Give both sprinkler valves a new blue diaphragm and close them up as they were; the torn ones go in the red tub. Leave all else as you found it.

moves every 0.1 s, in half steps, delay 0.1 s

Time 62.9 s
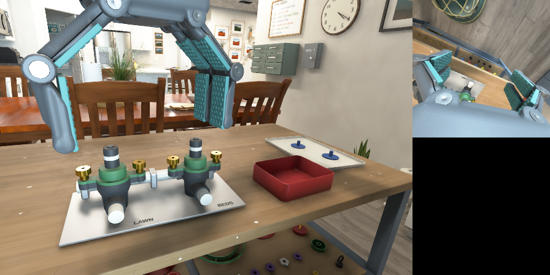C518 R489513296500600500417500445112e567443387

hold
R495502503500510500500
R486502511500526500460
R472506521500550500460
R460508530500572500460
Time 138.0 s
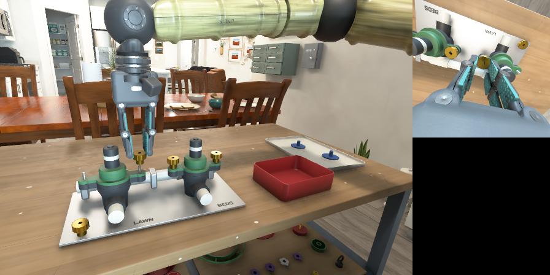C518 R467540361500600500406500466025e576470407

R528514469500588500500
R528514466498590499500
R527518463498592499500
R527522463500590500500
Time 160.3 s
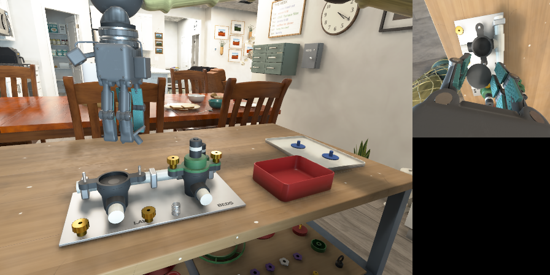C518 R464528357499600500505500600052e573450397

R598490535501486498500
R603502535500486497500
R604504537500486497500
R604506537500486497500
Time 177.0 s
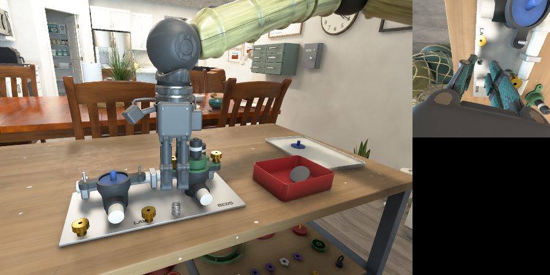C518 R487553350500600500483500599030e584454408

R501530498500500500500
R500512500
hold
hold
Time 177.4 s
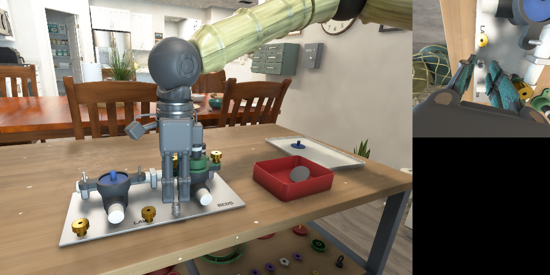C518 R487558350500600500483500599030e582457408

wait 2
R500518500
R500534500
R500538500
R500530500
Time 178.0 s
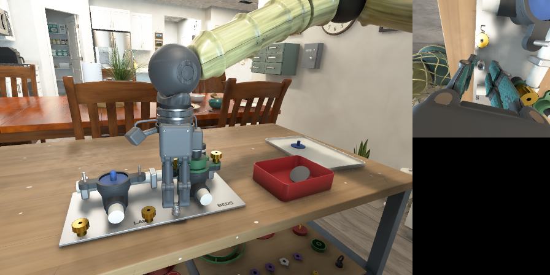C518 R487562350500600500483500599030e582459408

R501516498
hold
R500500500
R500500500500500500481
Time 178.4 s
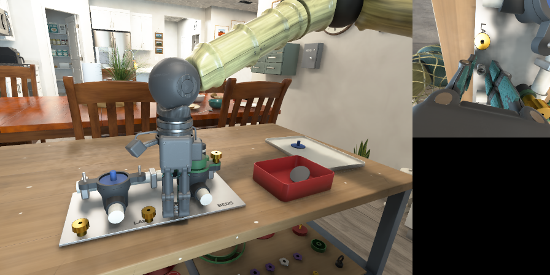C518 R487566350500600500483500599030e581461408

hold
hold
hold
hold
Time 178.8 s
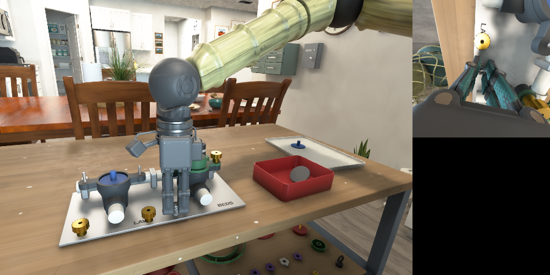C518 R487566350500600500483500599014e581461408

hold
R500482500
R499462502
R490438502500498500500
R477424502500496500500
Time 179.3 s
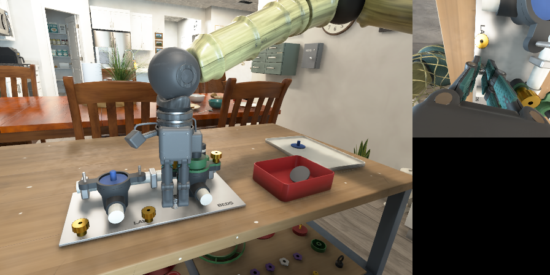C518 R487560350500600500483500599014e582459408

R451424507500492500500
R428436509500486500500
R412452514500482500500
R406464514500482500500
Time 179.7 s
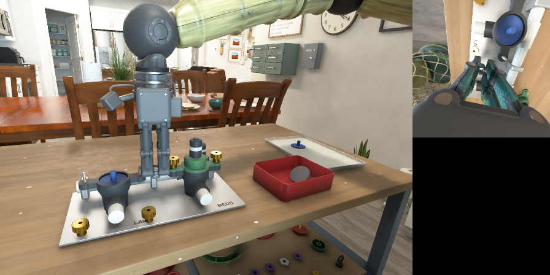C518 R475545352500600500475500597014e579455404

R413472512500484500500
R423480510500486500500
R448496507502490501500
R471510505
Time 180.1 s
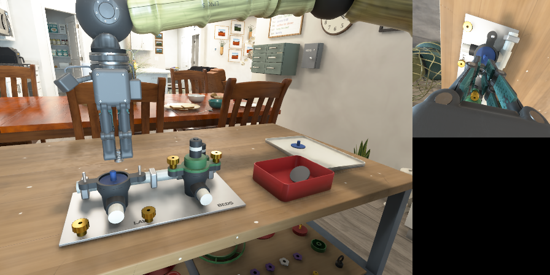C518 R457539355501600499464501593014e568459396

R487514503
R497514500
R500512500
R503510500
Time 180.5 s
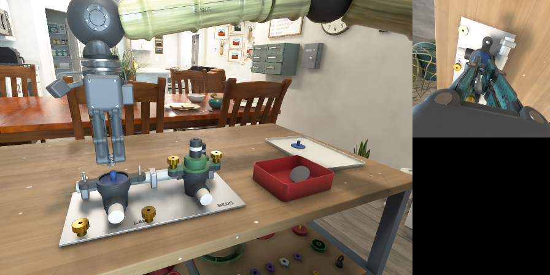C518 R455542355500600500463500593014e565461395

hold
R500502500
hold
hold
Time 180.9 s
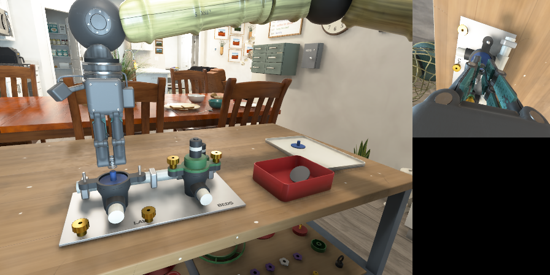C518 R455544355500600500463500593014e565462395

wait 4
R500502500
R500506500
R500508500
R500510500
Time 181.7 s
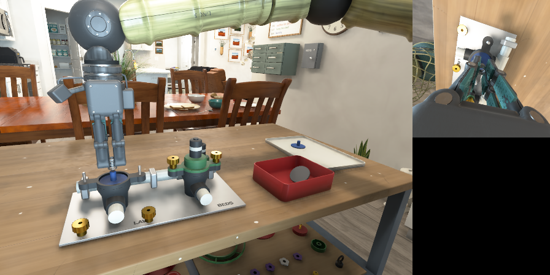C518 R455544355500600500463500593014e565462395

R501510498
R501510498
R500510500
R500510500
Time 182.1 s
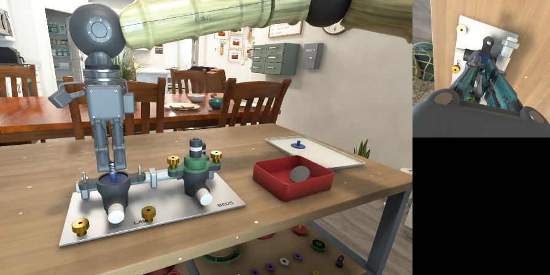C518 R455547355500600500463500593014e565463395

R500508500
R500508500
R500510500
R500510500
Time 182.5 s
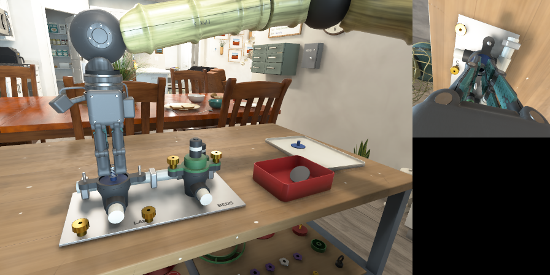C518 R455549355500600500463500593014e565464395

R501508498
R501506498
hold
hold
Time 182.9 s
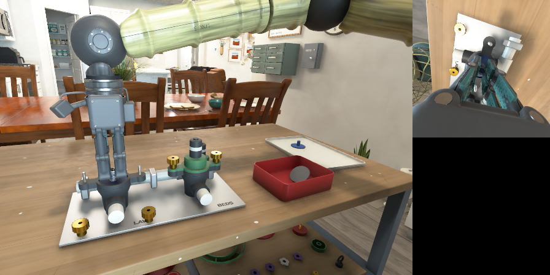C518 R455550355500600500463500593014e564465395

R500500500500498500514
hold
R500500500500500500500
hold
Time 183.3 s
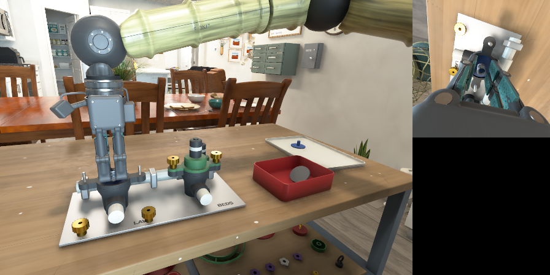C518 R455550355500600500463500593028e564465395

R500496500
R500484500
R503472503
R513470516
R524476534500500500516
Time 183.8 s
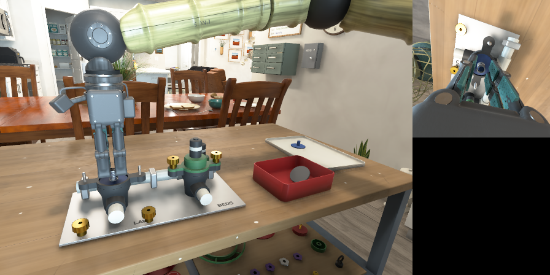C518 R455547355500600500463500593028e565464395

R539486557
R552494576
R560498585
R560498587
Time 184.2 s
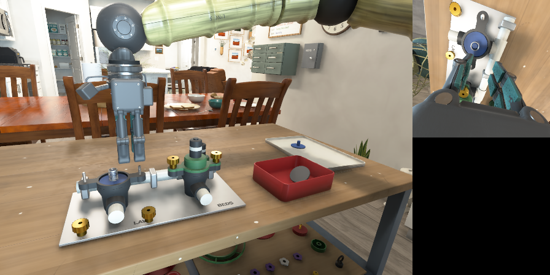C518 R463544367500600500463500593044e574461403

R559498586
R560500585
R562500586
R560500587
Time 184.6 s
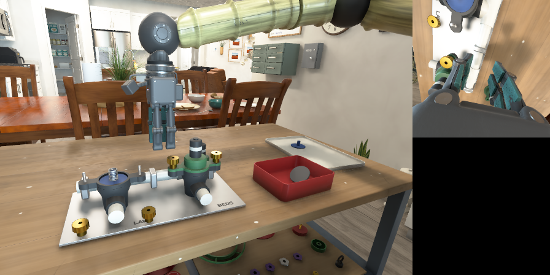C518 R476544385499600500463500593044e590460414

R560500587
R560502585
R557502579
R552506573
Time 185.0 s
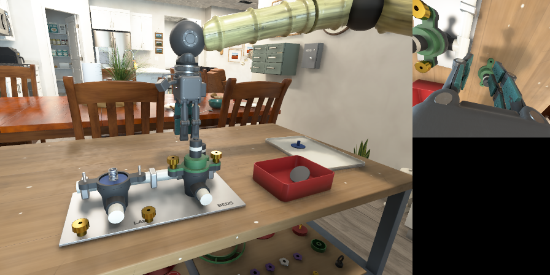C518 R489544404500600500463500593044e605461422

R537512553
R522520530
R508526512
R502528504
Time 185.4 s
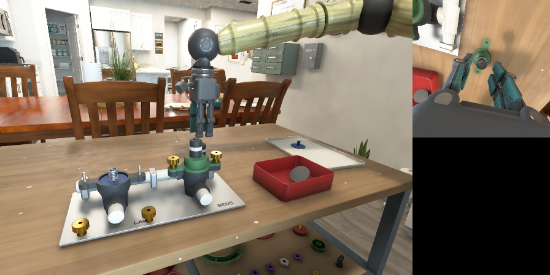C518 R498547416500600500463500593044e614462426

R500518500
hold
hold
hold
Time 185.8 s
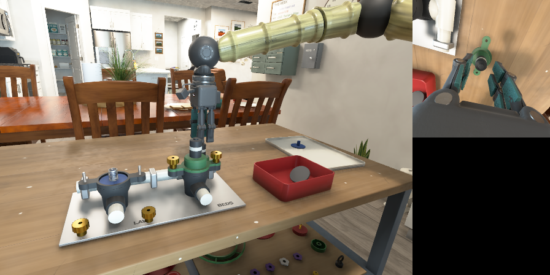C518 R498550417500600500463500593044e614464427

hold
R498514499
R498528499
R500538500
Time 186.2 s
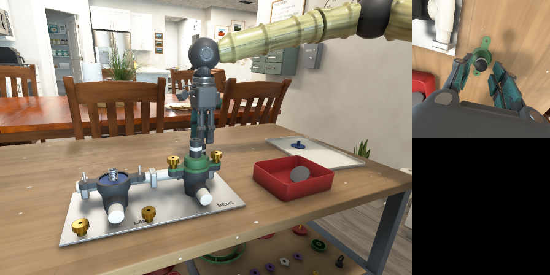C518 R498552416500600500463500593044e614465427

R500538500
R501530498
R501522498
R500512500
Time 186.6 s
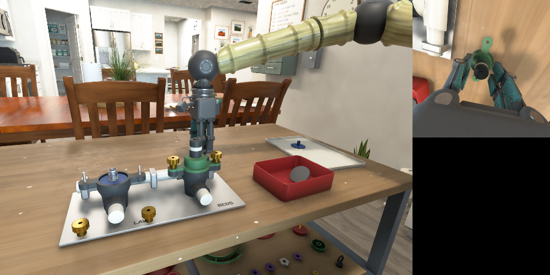C518 R498560416500600500463500593044e613468427

R500504500
hold
R500498497500500500476
hold
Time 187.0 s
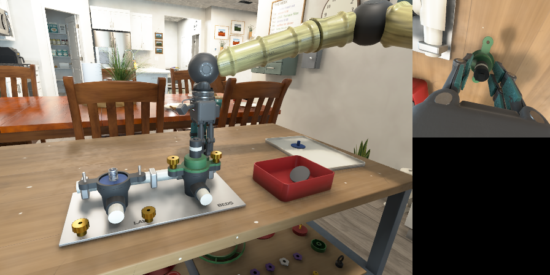C518 R498561416500600500463500593044e612469427

R500500500
hold
hold
hold
R498482499
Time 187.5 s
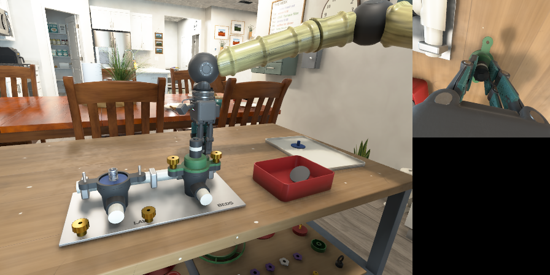C518 R498561416500600500463500593025e613469427

R497464495
R485442480
R473432460
R457440439
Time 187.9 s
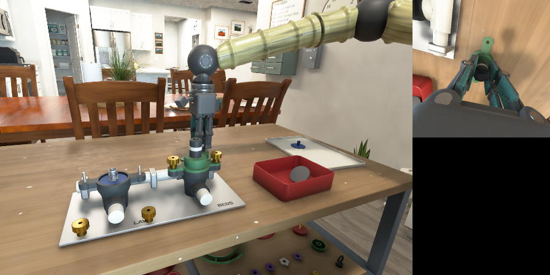C518 R497554415500600500463500593025e612466426

R445456422
R440466415
R440472413
R440474413
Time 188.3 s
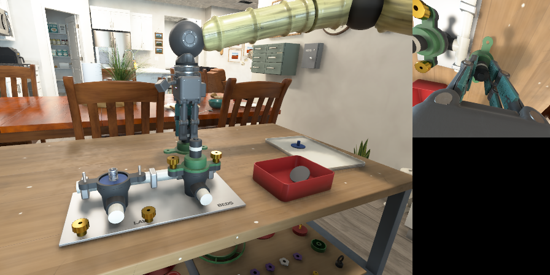C518 R486543400500600500463500593025e601459420

R438474411
R438474411
R440472413
R441472414
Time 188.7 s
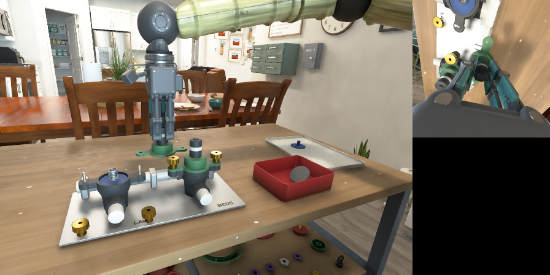C518 R473538381500600500463500593025e586457410

R440474415
R443478421
R450484429
R466496450
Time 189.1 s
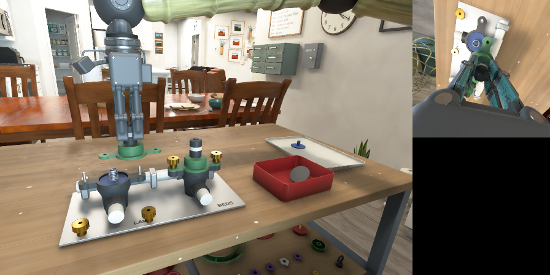C518 R460532363500600500463500593025e572455399

R481508472
R493514489
R500514497
R500512500
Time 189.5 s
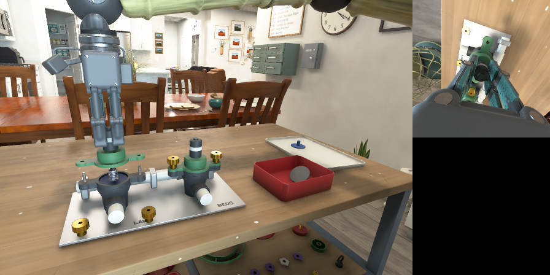C518 R455533355500600500463500593025e566456393

R502510501
hold
R500500500
hold
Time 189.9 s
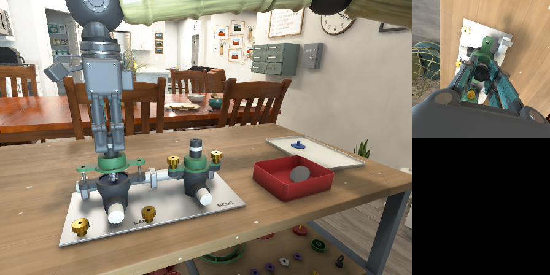C518 R455536355500600500463500593025e566457394

hold
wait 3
R500500500
R500502500
R500506500500502500500
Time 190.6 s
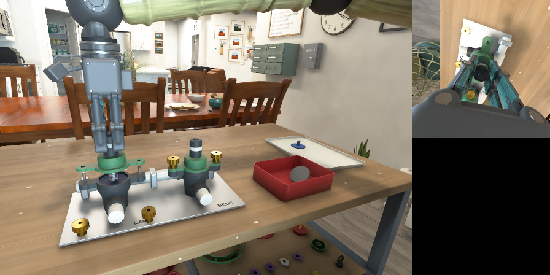C518 R455536355500600500463500593025e566457394

R500508500
R500508500
R500508500
R500508500
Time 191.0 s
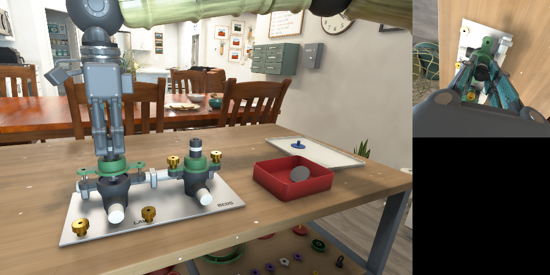C518 R455537355500600500464500593025e566458394

R500508500
R501510498
R501510498
R500508500
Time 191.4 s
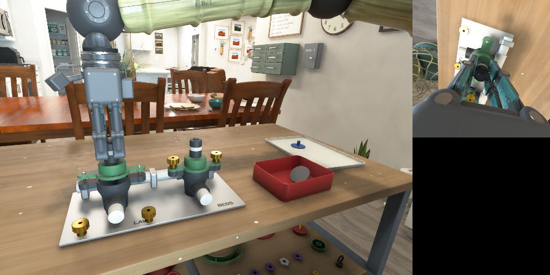C518 R455540355500600500464500593025e566459394

R500508500
R500510500
R500510500
R500506500
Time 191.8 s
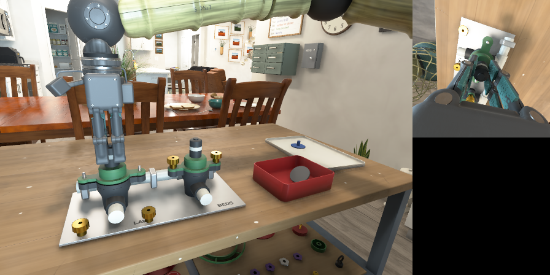C518 R455542355500600500464500593025e565460394

hold
hold
R501502498500500500517
hold
R500500500
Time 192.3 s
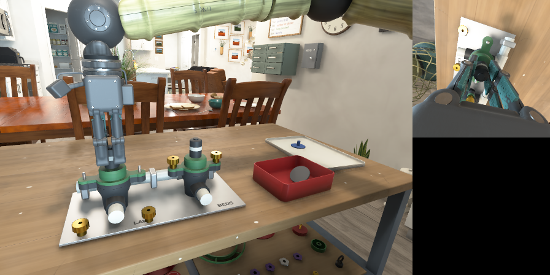C518 R455542355500600500464500593030e565460394

hold
R500490500
R500472500
R503460500
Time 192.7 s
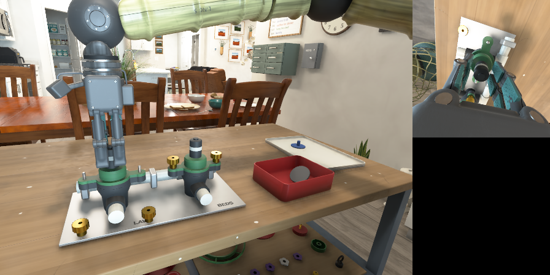C518 R455542355500600500464500593042e565460394

R506456499500498500500
R519466492500492500496
R544480484500484500500
R568498473500478500500
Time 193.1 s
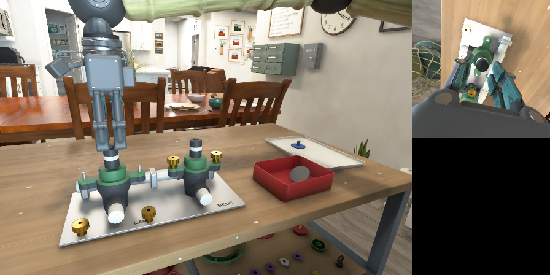C518 R456534355500600500461500592038e568456395

R585512468500472500500
R581534470498474499500
R563562476498478499500
R538584485498486499500
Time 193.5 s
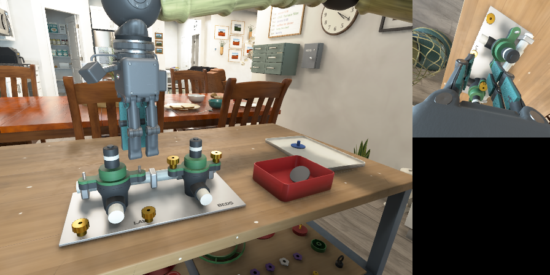C518 R473536349499600500445499584038e577453402

R516594493
R504582498
R500560500
R500534500
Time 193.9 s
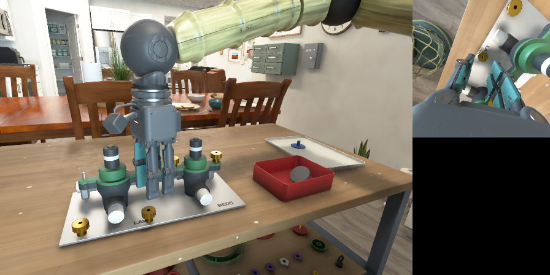C518 R478555347500600500440500580038e576462405

hold
hold
hold
hold
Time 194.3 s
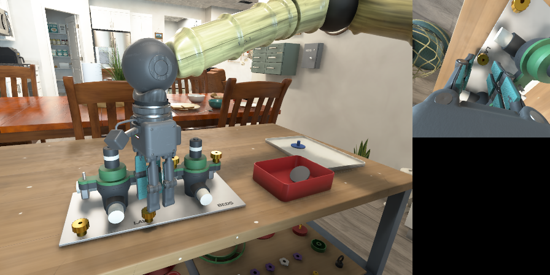C518 R478559347500600500440500580038e575464405

hold
R500512500
R500524500
R500528500
R500520500
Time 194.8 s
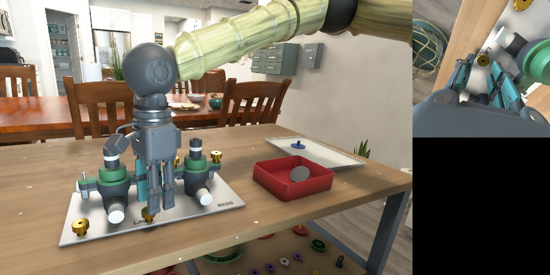C518 R478562347500600500440500580038e575465405

R501510498
hold
hold
R500500500500500500481
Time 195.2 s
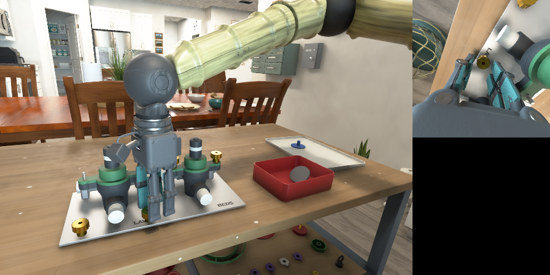C518 R478564347500600500440500580038e574467405

hold
hold
hold
hold
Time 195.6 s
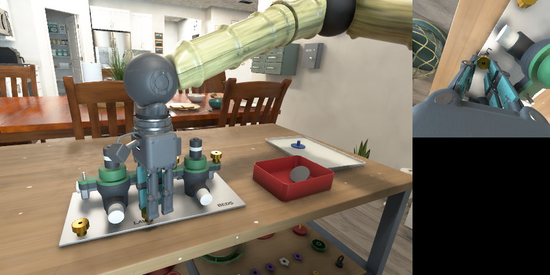C518 R478564347500600500440500580025e574467405

hold
R500484500
R500464500500498500500
R497440503500490500500
R492424509500478500500
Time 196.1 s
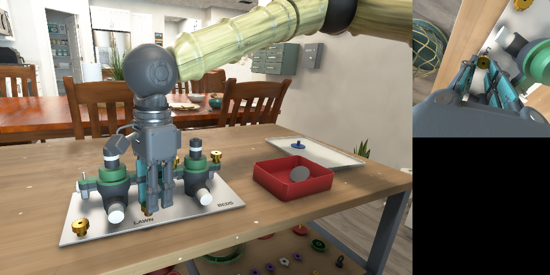C518 R478560347500600500439500579025e575465405

R486428520500456500500
R482440529500436500500
R477458535500420500500
R474470535500414500500
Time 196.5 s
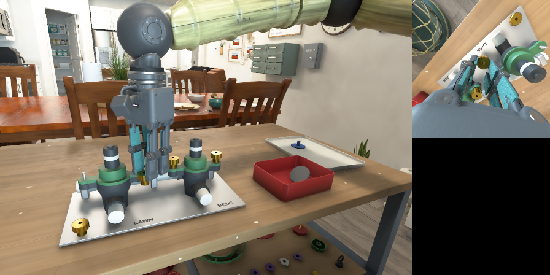C518 R474545352500600499414500552025e578461406

R474476533502410501500
R472478531502410501500
R473478530500412500500
R474482525500416500500
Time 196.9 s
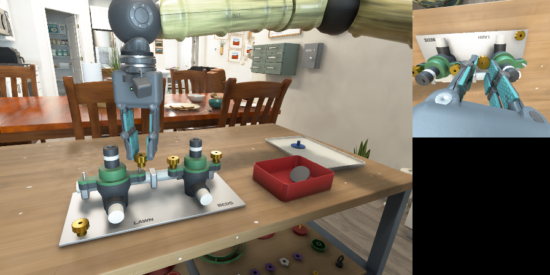C518 R469540359500600500401500488025e578465407

R478488521502430501500
R486498514502448501500
R494508508500472500500
R499518502
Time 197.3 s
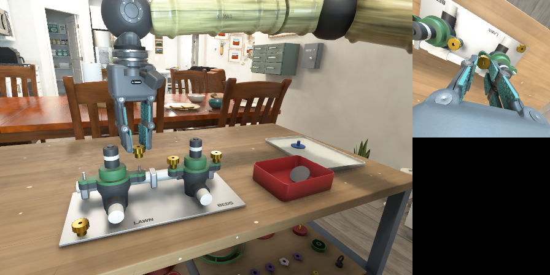C518 R465538363500600500417500444025e576469407

R500520500
R498514499
R500506500
hold
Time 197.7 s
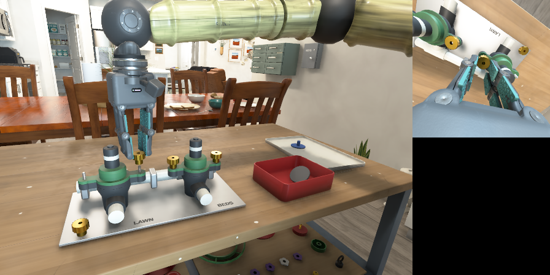C518 R464542363500600500418500443025e575471407

hold
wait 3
R500502500
R500504500
R498508499
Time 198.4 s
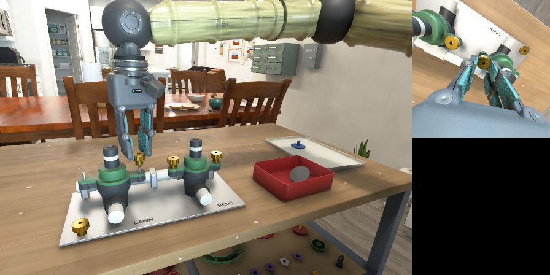C518 R465542363500600500418500443025e575471407

R500510497
R501510498
R500510500
R500510500
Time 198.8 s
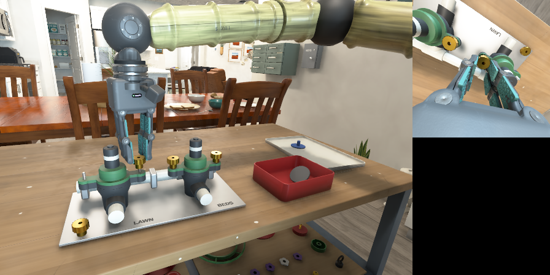C518 R465544363500600500418500443025e575472407

R500508500
hold
hold
R504502501502542501500
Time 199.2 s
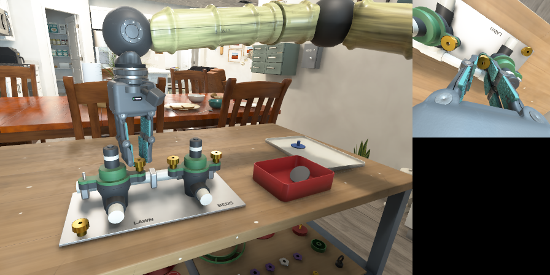C518 R465545363500600500418500443025e575473407

R510500503502586501500
R514500501500602500500
R514500499498604499500
R513500497500604497500e510480500
